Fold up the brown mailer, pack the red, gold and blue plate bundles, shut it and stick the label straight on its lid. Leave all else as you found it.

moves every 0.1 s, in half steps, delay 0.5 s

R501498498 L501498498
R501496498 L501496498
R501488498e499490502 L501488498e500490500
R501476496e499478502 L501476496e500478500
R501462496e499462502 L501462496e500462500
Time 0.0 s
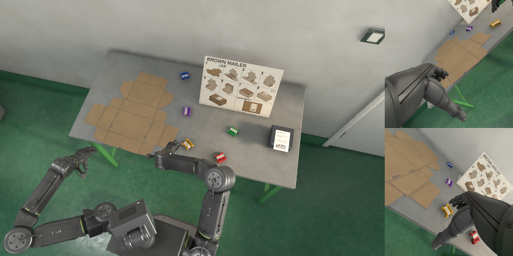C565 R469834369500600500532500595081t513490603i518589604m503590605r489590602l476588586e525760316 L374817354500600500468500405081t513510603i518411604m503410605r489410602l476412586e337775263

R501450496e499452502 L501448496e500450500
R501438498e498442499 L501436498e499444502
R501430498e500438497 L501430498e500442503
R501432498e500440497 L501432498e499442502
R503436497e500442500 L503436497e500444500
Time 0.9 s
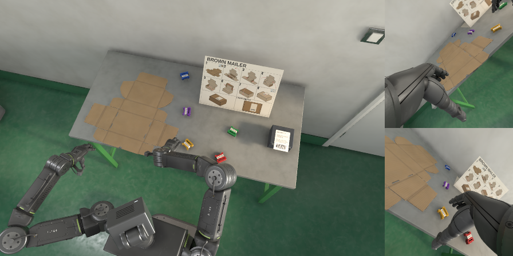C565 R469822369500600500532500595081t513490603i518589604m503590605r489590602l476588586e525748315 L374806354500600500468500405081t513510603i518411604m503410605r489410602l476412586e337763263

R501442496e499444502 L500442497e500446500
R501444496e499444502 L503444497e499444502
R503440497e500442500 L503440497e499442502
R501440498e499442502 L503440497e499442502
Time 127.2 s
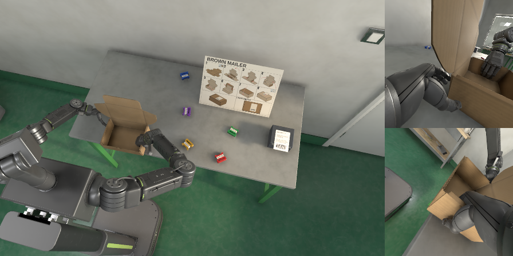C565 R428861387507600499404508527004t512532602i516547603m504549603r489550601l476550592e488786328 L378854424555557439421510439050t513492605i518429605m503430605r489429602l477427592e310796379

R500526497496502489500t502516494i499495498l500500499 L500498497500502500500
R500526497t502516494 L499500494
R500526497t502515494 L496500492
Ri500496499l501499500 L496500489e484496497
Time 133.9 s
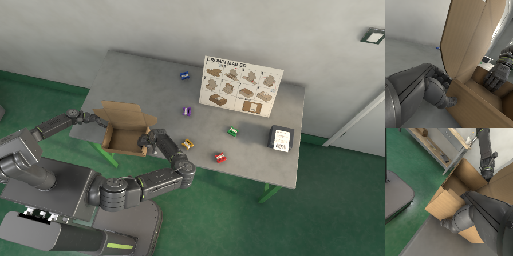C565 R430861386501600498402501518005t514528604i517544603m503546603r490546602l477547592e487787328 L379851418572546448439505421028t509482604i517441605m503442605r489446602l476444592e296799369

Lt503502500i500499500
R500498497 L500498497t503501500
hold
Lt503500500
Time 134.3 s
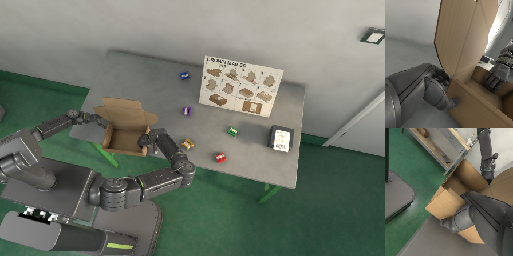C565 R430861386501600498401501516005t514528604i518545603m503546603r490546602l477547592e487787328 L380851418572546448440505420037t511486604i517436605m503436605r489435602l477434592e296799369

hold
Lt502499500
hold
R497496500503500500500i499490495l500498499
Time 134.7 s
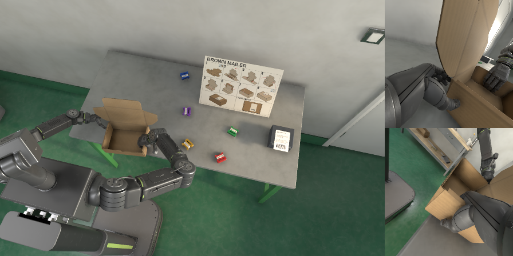C565 R430861386501600498401501516005t514528604i518545603m503546603r490547602l478547592e487787328 L380851418572546448440505420043t512489605i517434605m503433605r489433602l477432592e296799369

R496492502504500501500
Lt501499500
hold
Lt501498500
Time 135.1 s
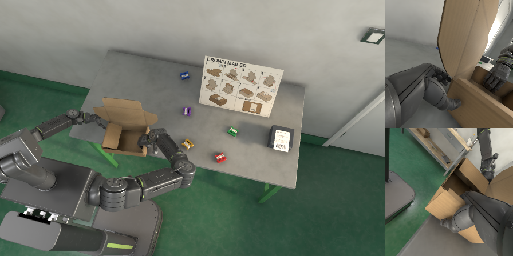C565 R430861386501600498401501516005t514529604i518545603m503547603r490547602l478547592e487787328 L380851418572546448440505420043t513489604i517434605m503433605r489433602l477432592e296799369

hold
R498496499
hold
Rt500522490i499491496 Lt501500500i500503500m500503500r500503500l500503500
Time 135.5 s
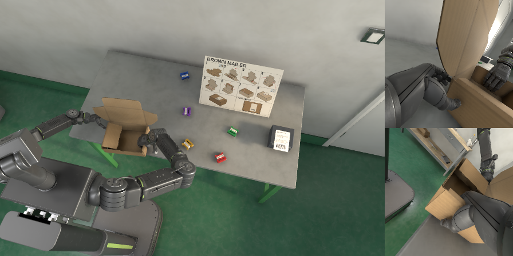C565 R430861387501600500401501516005t514528604i518544603m503546603r490546602l477547591e488787327 L380851418572546448440505420043t513489604i517434605m503433605r489433602l477432592e296799369

R497498500t499520492i499492497r500498499 L503500497i500505500m500505500r500505500l500504500
R497500500t499518493i499493497m500499499l501500500 L504502495t500501500i500505500l500504500
Rt499517493i499494497 L504502495i500505500m500505500r500505500l500504500
R498502499t499517494 L505502494t501500500i500505500m500505500r500505500l500505500
Rt499516494i500495498l499500500 L507502495t502499500i500501500m501500500r500506500l500505500
Rm501499500r500499500 L507502495t502493500i500501500m500499500l500505500
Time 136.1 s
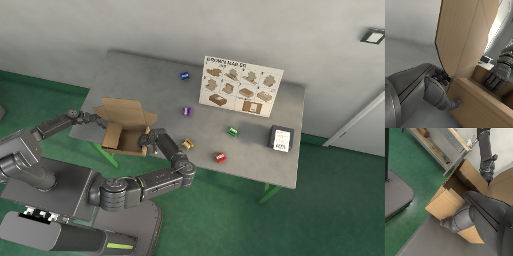C565 R430860387501600500401501516005t514528604i518545603m503546603r490546602l477547591e488786327 L380851418572546448440505420040t512488604i517436605m503436605r489435602l477434592e296799369

R497500500t499516494 L505502494t502491499i500502499m500499499l500503500
hold
Rt498515495m499500500r500498499 Lt503493500m500501500
hold
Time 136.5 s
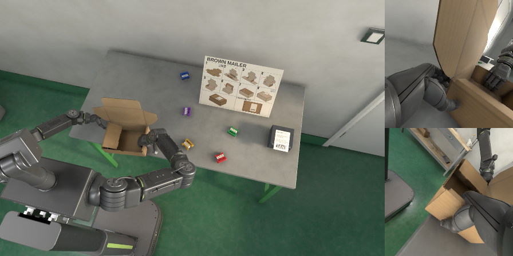C565 R430861387501600500401501516005t514528604i517545603m503546603r490547602l478547592e488787327 L380852417572546448440505420036t511489604i517441605m503441605r489441602l477439592e296799369

Lt503493500
Ri500496498m500501500r500499500
hold
hold
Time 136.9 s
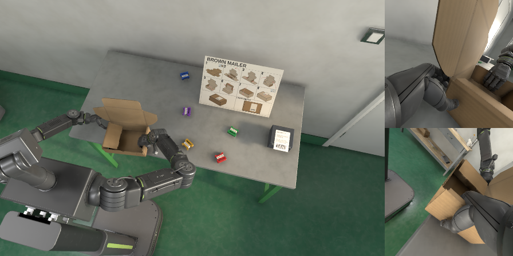C565 R430861387501600500401501516006t514527604i517544603m504546603r490547602l477547592e488787327 L380852417572546448440505420035t510487604i517440605m503440604r489444602l477442592e296799369

hold
L505500494
hold
Rt499516494 L506502492
hold
L505502491
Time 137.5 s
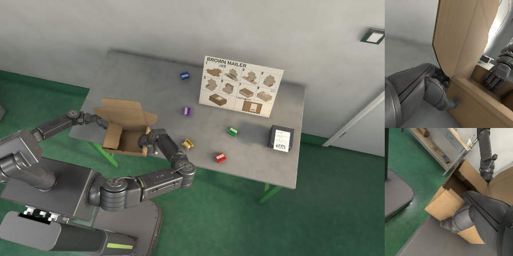C565 R430861387501600500401500516007t514527605i517544603m503547603r489546602l477547592e488787327 L380852417572546448440505420034t510487604i517440605m503440605r489444602l477442592e296799369

hold
hold
hold
hold
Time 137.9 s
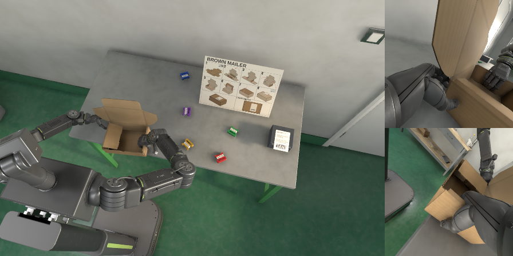C565 R430861387501600500401501516007t514526605i517544603m503547603r489546602l477547592e488787327 L380852417572546448440505420034t510487604i517440605m503440605r489444602l477442592e296800368

hold
Li501507501m500507502
hold
Lm500507501
Lm500509498
Lm500510497
Li500504499m500510497
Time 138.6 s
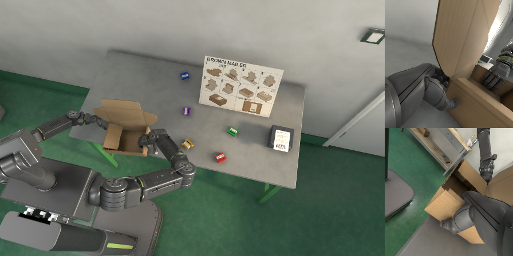C565 R430862387501600500401501516007t514526604i517544603m503547603r489546602l477547592e488787327 L380852417572546448440505420034t510487604i517440605m503441605r489444602l477442592e296800368

Lt502490499i500502499m500510497
hold
hold
Rt500509497i500498499 Li500502500
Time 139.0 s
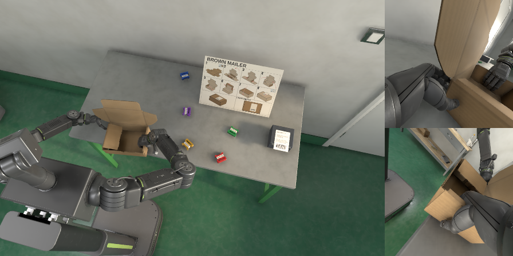C565 R430862386501600500401501516007t514526604i517544603m503547603r489546602l477547592e488787327 L380852417572546448440505420030t510488604i519443607m503448607r489444602l477442592e296800368

R494496501t500499500i500500501r500499500 Li500504500
Ri500501500m500501500r500501500l500501500
R493496499t500499500i500502500m500502500r500502500l500502500 Li500504500
Rr500502500 Li500504500m501505498
R496498499t500503499i500501500l500502500 Lt502490499m501504498
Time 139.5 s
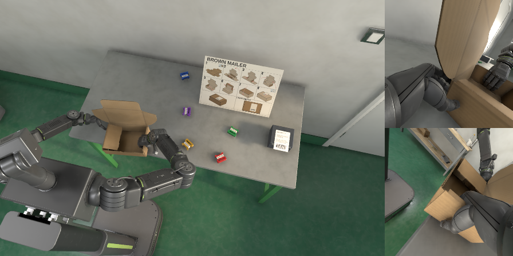C565 R430861386501600500401501516007t514526604i518544603m503547603r489546602l477547592e488787327 L380852417572546448440505420029t510490604i518445606m502451607r489444602l477442592e296800368

Rt500504499i500501500m500501500r500501500
Rt499505499
Rt499506499
Rt499507499
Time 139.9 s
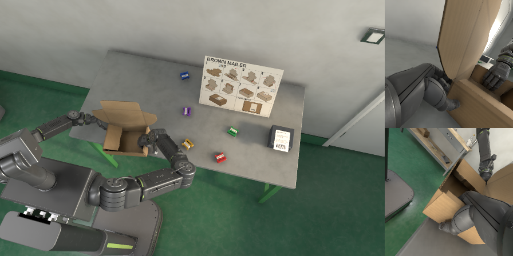C565 R430861387500600500401500516015t514520605i518546603m503549603r489548602l477549592e487787327 L380852416572546448440505420027t511489604i519447607m503453606r489444602l477442592e296800368

Rt500508498
Ri500499499
Rt500509498r500499499
hold
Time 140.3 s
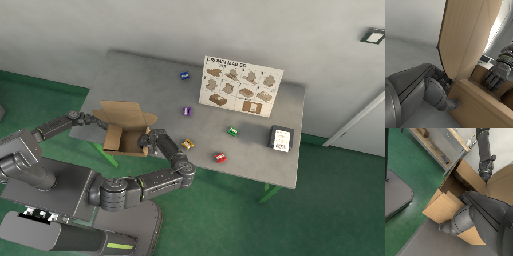C565 R430861387500600500401500516016t514520605i518547603m503550603r489549603l477550592e487787327 L380853416572546448440505420026t511489604i519447607m503453606r489444602l477442592e296800368

R497498500t499512497i500503501m500502501r500498499l500501500 Lt501493500i500502500m500503499
R500496503498498499500t501523493i499497500m500499500l500500501 L501498498t500498500i500501500m500501500
R502496504500494497500t503534486i499491497m500495498r501496499 L499496502t500501500i500499500m500499500r500499500l500499500
R505494507500492497500t503535483i499488495m501493497l500499500 L497496503t500501500m500498500r500498500l500498500
R504494508501490496500t502532484i500489495m501494498r501496499l500498499 L496494502t501501500i500498500m500497500r500497500l500497500
R505492507501490496500t502529485i500488495 L496494502t501502500i500497500m500497500r500497500l500497500
R505492507500492497500m500495499r500495498 L495494503t501505500i500493499m500493500r500494500l500494500
R505494504500494497500i499487494 Lt503510500i499484498m500483499r500490500l501491500
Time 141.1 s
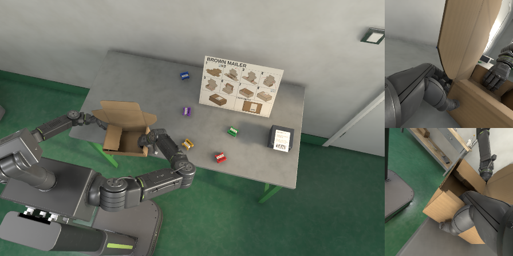C565 R430861387501600500401501515008t515527604i517545603m503549603r489548602l477550592e487787328 L380852417572546448440505420028t510490604i519446607m503453606r489444602l477442592e296800368

Rt501528486 Lt504512500i499485498r500489500l501491500
Lt504510500i499490499m500485499
Lt504507500l500496500
Lt503503500l499497500
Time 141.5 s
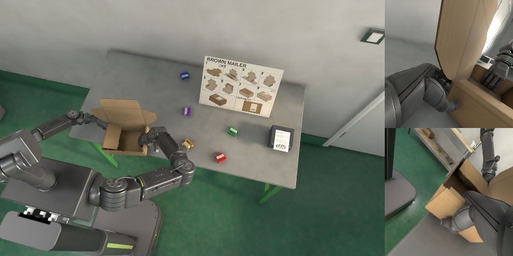C565 R431860388503600500401503510004t515530603i518546603m504547603r490548602l476549591e487786329 L379852417572546448440505420034t509493604i519443607m503449606r489440602l477438592e296799368

Lt503500500i500501500
Lt502497500l500499500
Lt501496500
Ri498486493m500494497r501495498 Lt501496500
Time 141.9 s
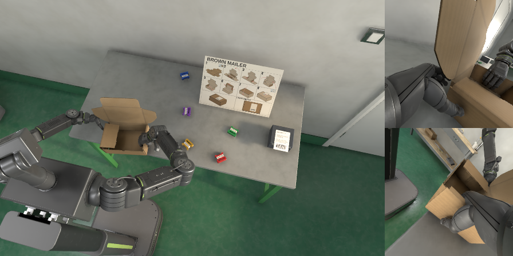C565 R432860388503600500400503508004t515530603i519546603m504547603r489547602l476548591e487786330 L379852418572546448440505420062t512505604i518429605m503432605r489430602l477430592e296799368

Lt501496501
Lt501497501
Lt500497501
Lt500497500
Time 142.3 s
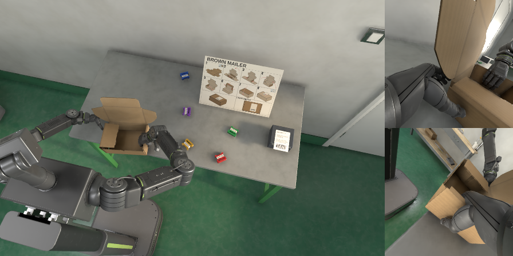C565 R432860388504600500400504508004t515530603i519546603m504547603r489547602l476548591e487786330 L379852418572546448440505420064t514506604i518429605m503430605r489429602l477427592e296799368

R500502497 Lt500497500
R500508497 Lt500497500
R500512497t499529485i493486493
R498516499
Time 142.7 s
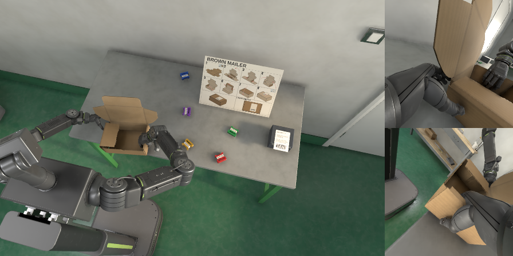C565 R432860389504600500400504508004t517529604i523545603m503546603r490546601l477548591e487786330 L379852418572546448440505420060t514502604i518429605m503430605r489429602l477427592e296799368

R498516499 Lt500498501
R498518499
R500522500
R500524500 L500500500t501500500
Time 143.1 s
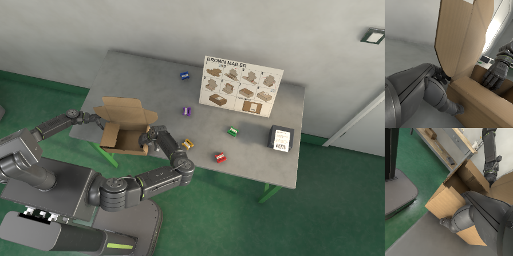C565 R432861388504600500400504509004t517529604i523545603m503546603r490545601l477548591e486787330 L379852418572546448440505420058t513500604i518429605m503430605r489429602l477427592e296799368

R501526498t501530484i497490495m500497499r500498500
R501526498 Lt501501500
R501526498
hold
